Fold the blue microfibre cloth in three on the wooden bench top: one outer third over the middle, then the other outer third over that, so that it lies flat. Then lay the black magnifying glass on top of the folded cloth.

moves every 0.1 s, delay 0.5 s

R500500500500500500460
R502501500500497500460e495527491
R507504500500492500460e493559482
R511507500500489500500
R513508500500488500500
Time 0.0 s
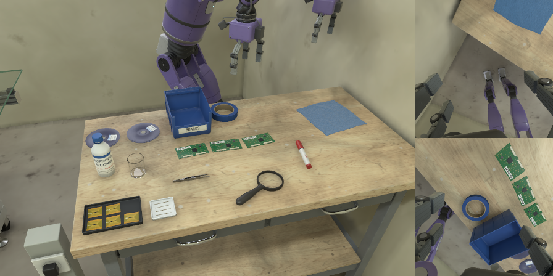C537 R533622516500600500448500415128e453534518 L620622588500600500448500415128e625587668

R520510501500482500460
R528515502500472500460e528546488
R534518502499466500460e536543490
R536519501499465500460
R536520502500465500460
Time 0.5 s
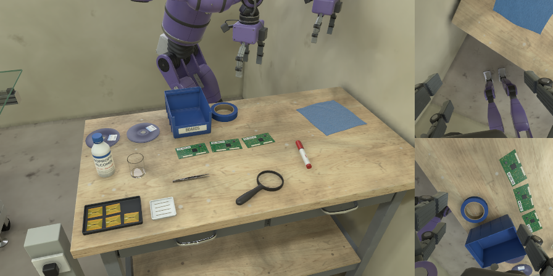C537 R536624516500600500457500410121e452552512 L620622588500600500448500415128e625587668

R535520502500465500469
R535520502500465499500
R535521501500465499500
R535522501499465499500
R535522501499465499500
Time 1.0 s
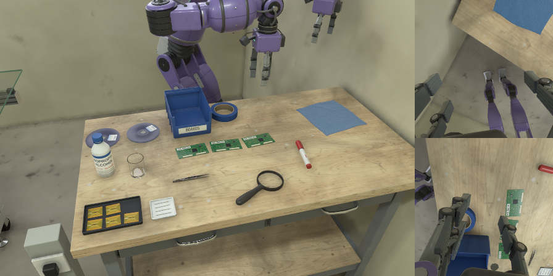C537 R553633517500600500514500401048e468576507 L620622587500600500448500415128e625587668

R535522501500465499500
R535522501500465499500
R535523501500465499500
R535524501500465499500
R534524500500465499500
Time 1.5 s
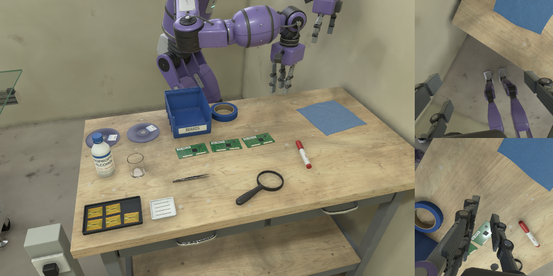C537 R573644518499600500573501432027e488589508 L620622588500600500448500415128e625587668

R534524500500465499500
R530522500500469499500
R525518501500475498500
R516511500499484498500
R505505499499494499500
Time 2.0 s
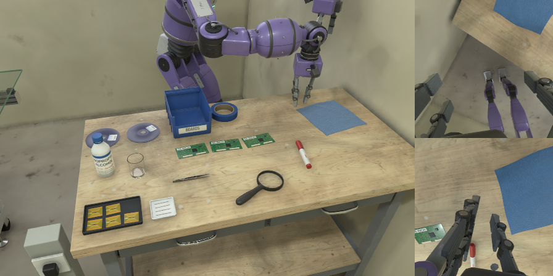C537 R592657519499600501600501493027e507596512 L620622588500600500448500415128e625587668

hold
R499500499
hold
R501507498500502500500
R502516496500504500500
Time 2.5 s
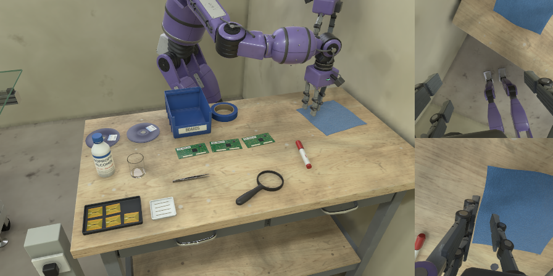C537 R606666519499600500592501538027e521599519 L620622588500600500448500415128e625587668

R502520496500504500500
R502518497500503500500
R501515499
R500512500
R500507500
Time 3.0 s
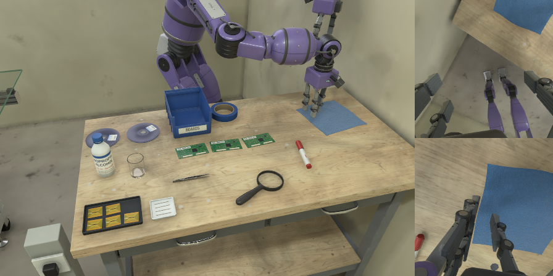C537 R606667519500600500593500537027e522599519 L620622588500600500448500415128e625587668

hold
hold
R498502499500500500493
R497503499500500500487
R496504498
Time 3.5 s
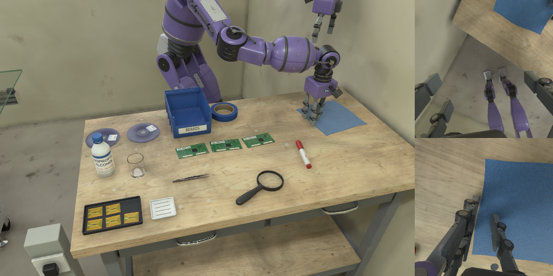C537 R606676517500600500595500533026e523603521 L620622588500600500448500415128e625587668

R495504498500500501485
R495503498
R495503498500500501497
R495503498
R496502499500500500506
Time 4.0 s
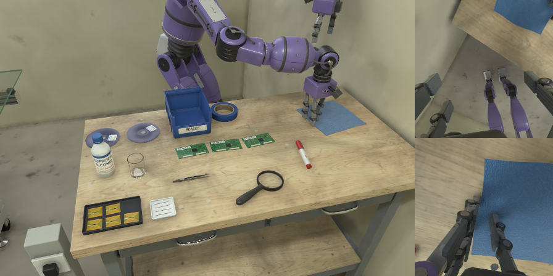C537 R606677517501600500594499533018e522603521 L620622588500600500448500415128e625587668

R497502499
hold
hold
hold
hold
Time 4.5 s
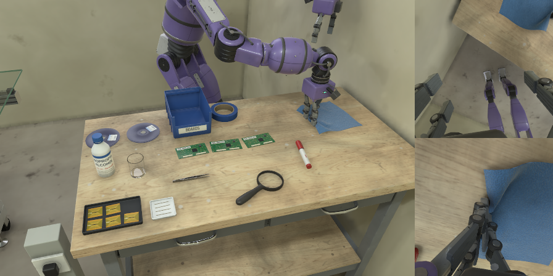C537 R604677516500600500594500533000e521603521 L620622588500600500448500415128e625587668

R499502500
R494501498
R487500495500499501500
R483499493500498501500
R482497493500498500500
R484495494500498500500
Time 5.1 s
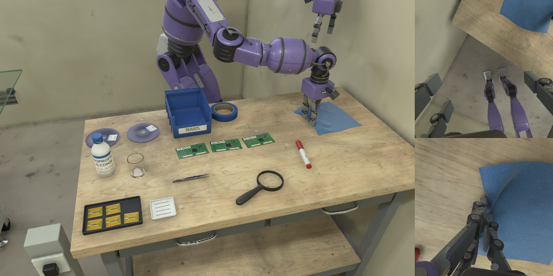C537 R604677516500600500594500533002e520603520 L620622588500600500448500415128e625587668

R488493495
R497490499501499500500
R506487502
R512485504
R513486506500500501500
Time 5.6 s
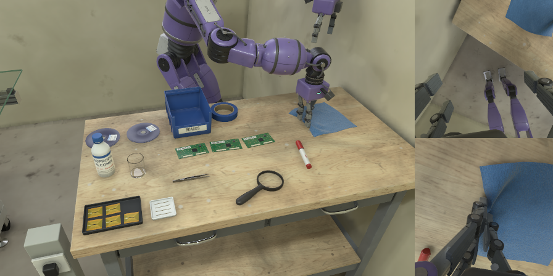C537 R597677514500600500594500535003e514603517 L620622588500600500448500415128e625587668

R515487506499500503500
R516490506498500505500
R518493507497500507500
R519496508496500510500
R520499508495500512500
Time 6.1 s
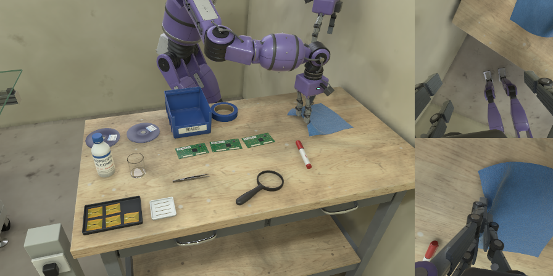C537 R596671513500600500593500536003e513600516 L620622588500600500448500415128e625587668

R520502508494500513500
R519505507494500513500
R516505506495500512500
R509503504497500507500
hold
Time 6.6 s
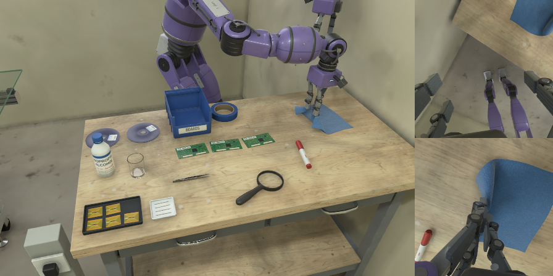C537 R606666517489599497592512536003e529597522 L620622588500600500448500415128e625587668

hold
R499501499
R500501500
hold
hold
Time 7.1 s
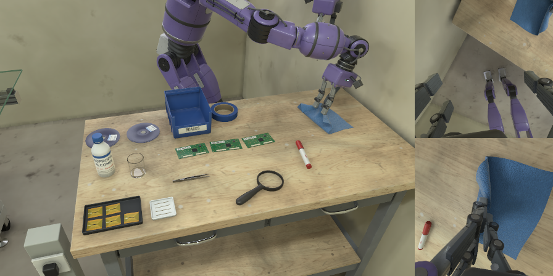C537 R614667521468594489588533534003e552594540 L621622588500600500448500415128e625587667

hold
hold
hold
R501498501496500506500
R501497501493499511500
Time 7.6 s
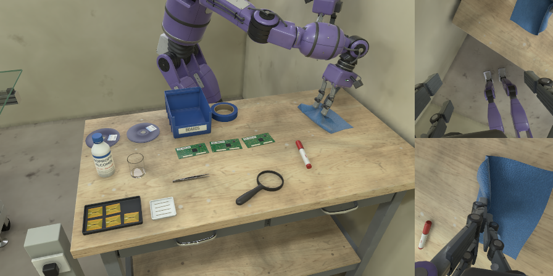C537 R615668521468594488588534534003e552594540 L621622588500600500448500415128e625587668

R503495503493499512500
R502497501494499509500e534491552
R500496501496499505500e526493547
R499497500498500502500e513496527
Re504499509
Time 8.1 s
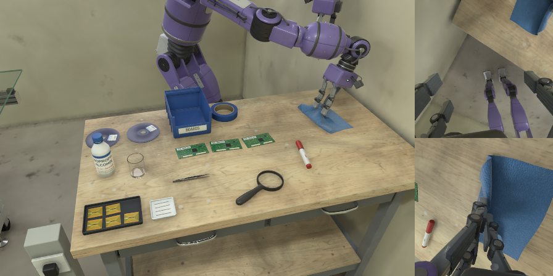C537 R614668520465593486587538533003e554594542 L620622588500600500448500415128e625587668

hold
R501500499499500500500
hold
hold
hold
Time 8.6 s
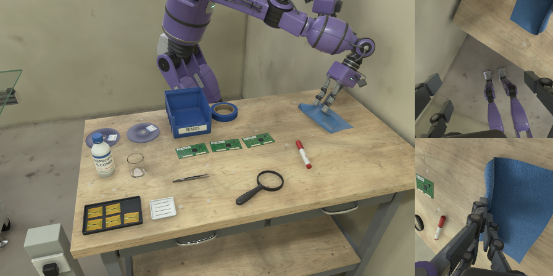C537 R614666521453586478580552530003e569589565 L620622588500600500448500415128e625587667

R502504500502500497500e486505471
R501506500504500494500e473508448
R499506498505500493500e473507454
R499508499506500492500e477507466
R501512501507501490500e475508470
R501513500506501490500e478509476
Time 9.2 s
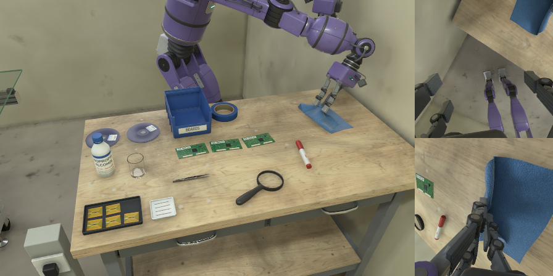C537 R615666521453585478580552530003e569590565 L620622588500600500448500415128e625587668

R499514500e488508490
R500511500502500498511e498505501
R503505502
R505500502500500500517
R505498502
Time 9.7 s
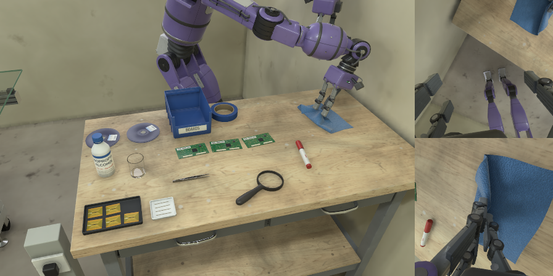C537 R615670521466593486586537534003e556594544 L620622588500600500448500415128e625587667

R505494502
R505488502
R504484502501499498500
R500482502503496496500
R492485501505491493500
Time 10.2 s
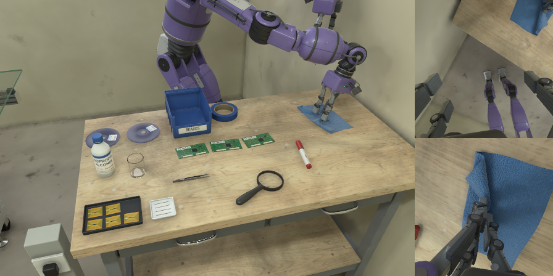C537 R616674521470595489588532535003e554596543 L620622588500600500448500415128e625587668

R484490500508487488500
R477496499509484486500
R476498499509483485500
R479499501508484486500
R487500501505490491500
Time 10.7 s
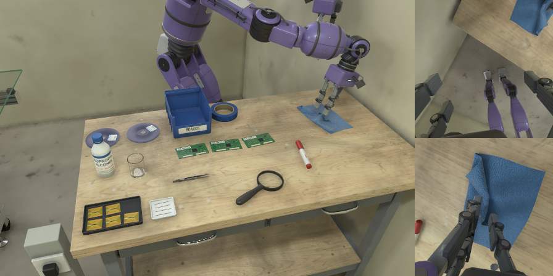C537 R618668523473596490588529538020e552594540 L621622588500600500448500415128e625587668

R495501500
R500501500
hold
R500500500500499500497
R497503499501491499500
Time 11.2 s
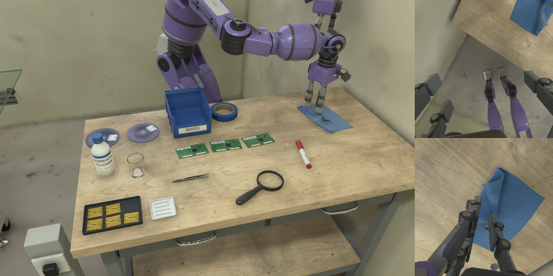C537 R608665523500600500577501564020e524597519 L620622588500600500448500415128e625587668

R494508499502481498500
R491512499503475498497
R491512500503472497496
R492513500502478498500
R496512500501486498500
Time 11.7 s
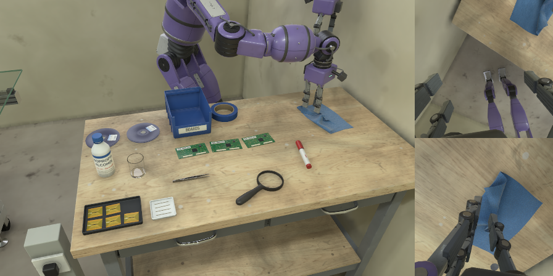C537 R606665523502600502575497567020e521597518 L620622588500600500448500415128e625587667

R498512500
R499512500500498500500
R500511500
R501509500500500500514
R501505502
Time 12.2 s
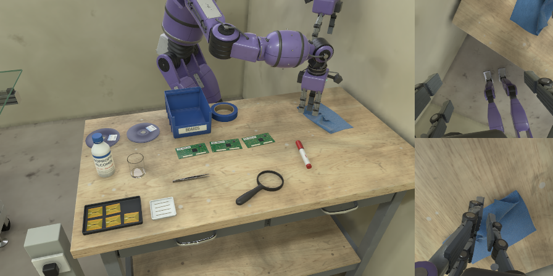C537 R602671522505600507541492591013e516599516 L620622588500600500448500415128e625587668

R501502504499500501528
R502502506498500501500
R503501508498500501539
R503502507
R502502506499500501522
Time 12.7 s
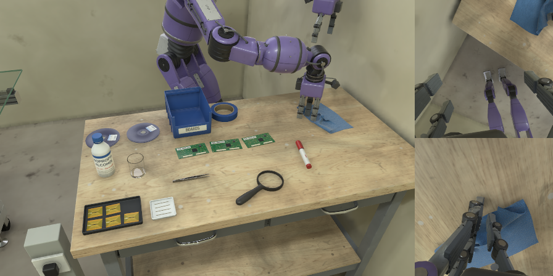C537 R602676522505600508535491593013e516601517 L620622588500600500448500415128e625587668

R502502507
R503502507499501501520
R503502508
R503502508500500500520
R503502508e503498501
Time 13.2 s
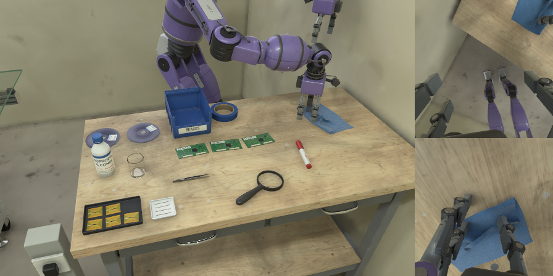C537 R603676525504600505535494594053e518602518 L620622588500600500448500415128e625587668

R503502507
R503502506
R501504505
hold
R500503501
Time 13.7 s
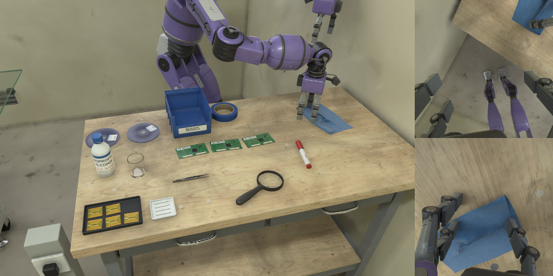C537 R605677529503600503535496593089e520602519 L620622588500600500448500415128e625587668

hold
hold
R500494501
R500486500501501500490
R501481495500507500500
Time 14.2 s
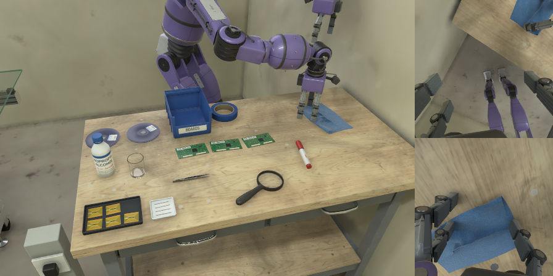C537 R606678532503600503535496593096e521602520 L620622588500600500448500415128e625587668

R502482491500515501469
R505486486501524501500
R507491482501531501460
R507494480501534501469
R508495481500533501474
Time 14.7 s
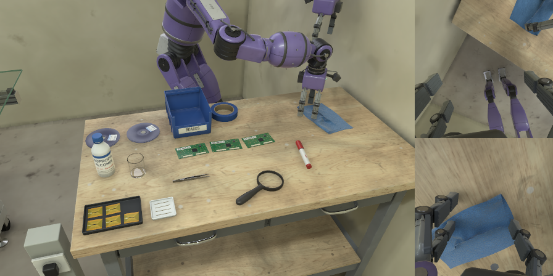C537 R606674532504600503537496593095e521601519 L620622588500600500448500415128e625587668

R507497483500529501500
R505498486500524501500
R502499492500514500500
hold
R500500500499500500500
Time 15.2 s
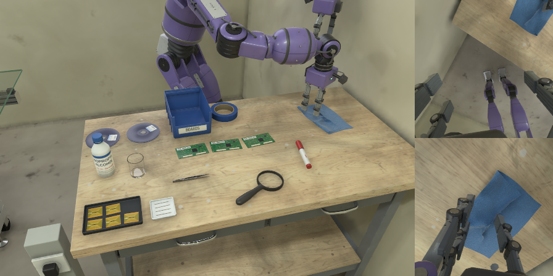C537 R609668523503600502579496561042e523599519 L620622588500600500448500415128e625587668

hold
R501502500500500500486
R500509499500500499500
R500515498501500498484
R499517499
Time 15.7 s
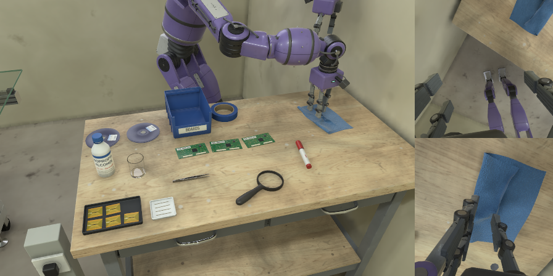C537 R611667518503600502593497536029e525599520 L620622588500600500448500415128e625587668

R500515500
R501514500
R501511500500500499511
R501506501
R501503501500500501522
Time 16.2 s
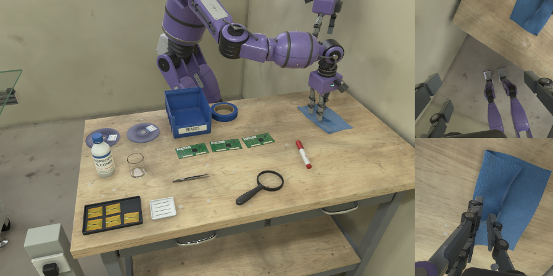C537 R611671518504600502593495536013e525601521 L620622588500600500448500415128e625587668

R504502502
R506501503500500501533
R505502502
R504503502500500501519
R505502502
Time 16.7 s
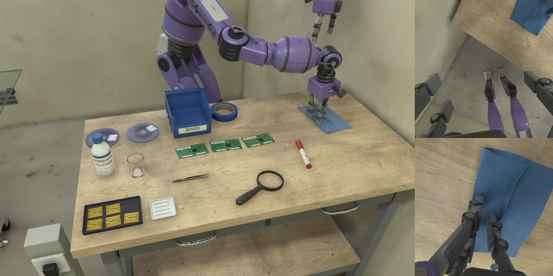C537 R611676518505600502593495536013e525603522 L620622588500600500448500415128e625587668

R506502502
R505502502
R504501502
R502494501
R501486500500501499500
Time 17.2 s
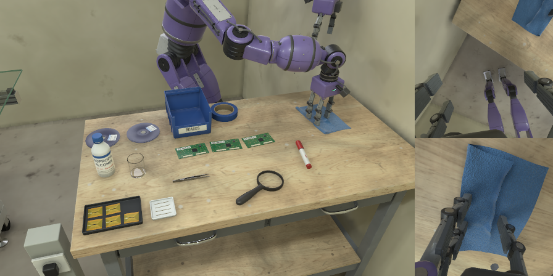C537 R614676519503600502593496536058e529603524 L620622588500600500448500415128e625587668

R502480500500507499497
R502480501501515500469
R504486502501526501500
R507493503501535501500
R508497504501539501500e508500505
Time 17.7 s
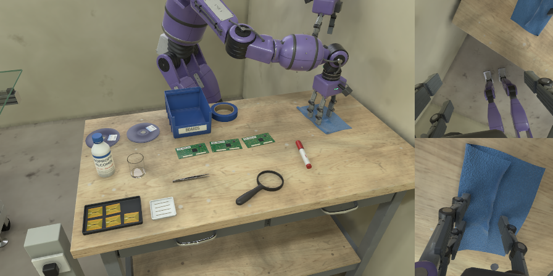C537 R616675520503600502593497536058e531602525 L620622588500600500448500415128e625587668

R508497504501541501500e508500505
R507497504501541501500e508502506
R507497504502541501500e507503507
R508497504501541501500e507503507
R507498503501541501500e507503507
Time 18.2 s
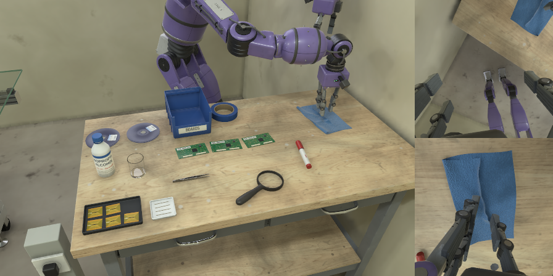C537 R618667521503600502600497499027e532600525 L620622588500600500448500415128e625587668

R507499504501541501500e507503507
R508498503501541500500e507502508
R507501504501541501500e508504509
R507501504501541501500e508504509
R507503504501541501500e508504509
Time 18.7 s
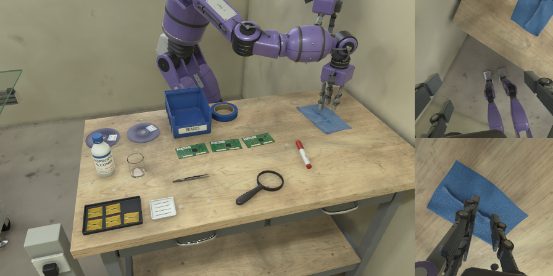C537 R622665523503600502565500424027e536601528 L620622588500600500448500415128e625587667

R508501504501541500500
R508501504501541501500
R507502504501541501500
R508502504500541501500
R507502503500540501500
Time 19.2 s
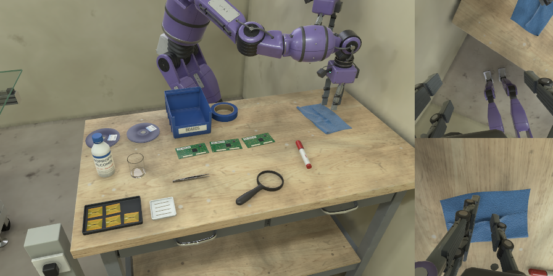C537 R626665525502600502492502400027e541603533 L620622588500600500448500415128e625587667

R507500504501534500500
R505501503501527500500
R503501501500515500500
hold
R500500500500501500500
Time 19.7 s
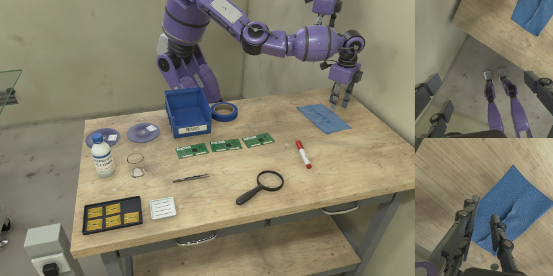C537 R631666527502600502424503435027e546605539 L620622588500600500448500415128e625587668

hold
hold
R499509500500502500500
R498518500500505500500
R498520500500504500500
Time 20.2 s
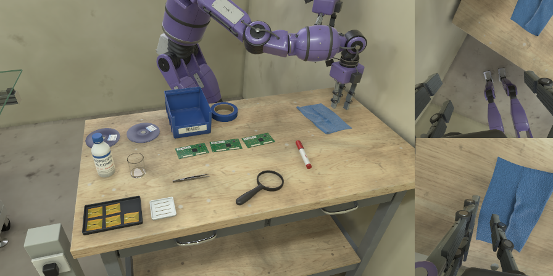C537 R632667528502600502407503464027e548605542 L620622588500600500448500415128e625587668

R499516499500502500500
R499513499500501500500
R500510500500501500493
R502506501
R504502502500500500487
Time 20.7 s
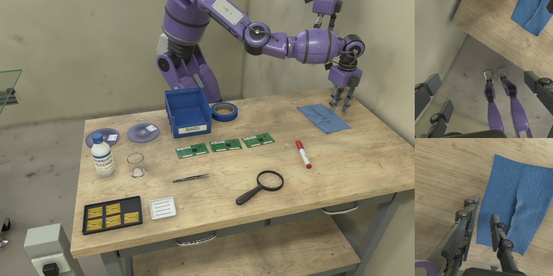C537 R632672528502600502405503468027e548607543 L620622588500600500448500415128e625587668

R504502502
R504501501500500499495
R503502501
R503501501500500500497
R503501501
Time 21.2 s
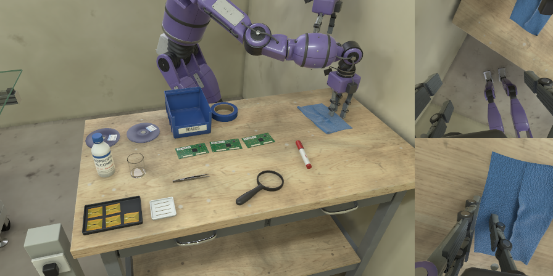C537 R632677528502600502405502470016e549608545 L620622588500600500448500415128e625587668

R504501501500500500506
hold
hold
hold
hold
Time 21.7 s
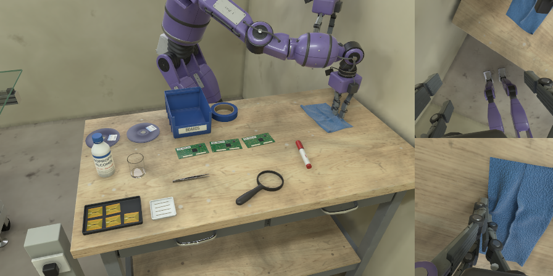C537 R634677529502600502405503470000e551607546 L620622588500600500448500415128e625587668

hold
R499500500
R497495499500499500500
R495489498
R493484497500499500500
